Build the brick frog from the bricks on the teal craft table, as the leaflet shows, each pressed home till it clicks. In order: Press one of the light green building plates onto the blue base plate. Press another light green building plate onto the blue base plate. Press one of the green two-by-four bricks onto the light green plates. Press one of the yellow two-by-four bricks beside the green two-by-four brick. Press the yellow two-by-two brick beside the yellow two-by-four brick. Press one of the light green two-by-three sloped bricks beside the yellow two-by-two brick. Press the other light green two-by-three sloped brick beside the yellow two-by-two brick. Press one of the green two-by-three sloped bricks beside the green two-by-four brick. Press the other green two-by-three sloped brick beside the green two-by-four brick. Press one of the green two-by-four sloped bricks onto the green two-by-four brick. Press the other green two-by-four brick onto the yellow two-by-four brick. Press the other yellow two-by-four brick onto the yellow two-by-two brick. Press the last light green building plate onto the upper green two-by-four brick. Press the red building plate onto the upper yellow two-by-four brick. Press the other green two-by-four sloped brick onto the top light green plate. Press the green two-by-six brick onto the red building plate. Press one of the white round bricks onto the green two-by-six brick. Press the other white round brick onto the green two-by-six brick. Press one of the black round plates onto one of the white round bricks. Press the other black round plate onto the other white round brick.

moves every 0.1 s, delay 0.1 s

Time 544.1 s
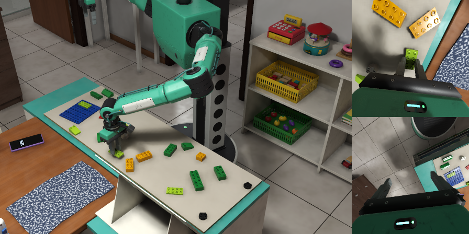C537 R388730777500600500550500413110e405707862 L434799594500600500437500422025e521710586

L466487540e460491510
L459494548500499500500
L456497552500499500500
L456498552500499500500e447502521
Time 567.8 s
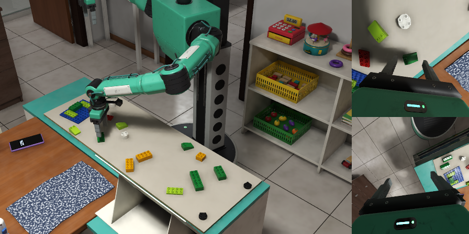C537 R388730777500600500550500413110e405707862 L419796620500600500480500402070e503710591

L540499446500490500500e545501489
L541500447500489500500
L540499447500489500500
L538499450500490499500
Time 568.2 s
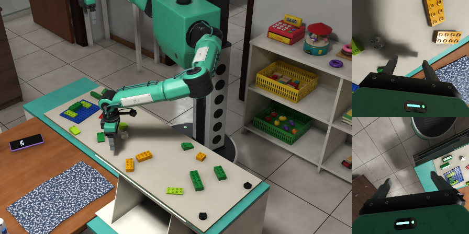C537 R388730777500600500550500413110e405707862 L435795597499600500495500400070e524711585

L534500455500491500500e529503498
L526502466499493500500e519502499
L518504478499495500500e512501500
L509504490
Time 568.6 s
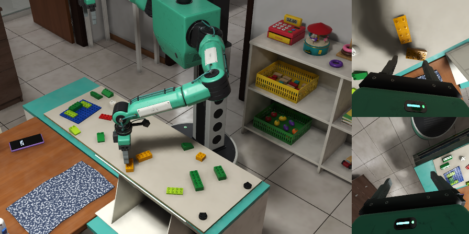C537 R388730777500600500550500413110e405707862 L449796578500600500509500400070e538712584

L503501497
hold
hold
hold
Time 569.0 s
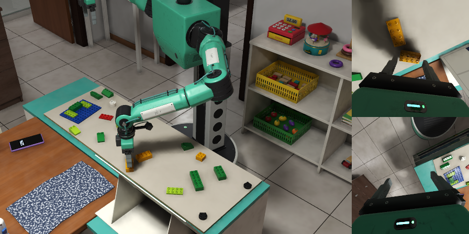C537 R388730777500600500550500413110e405707862 L451797575500600500511500401070e539712584

hold
L500499501
L499499502
hold
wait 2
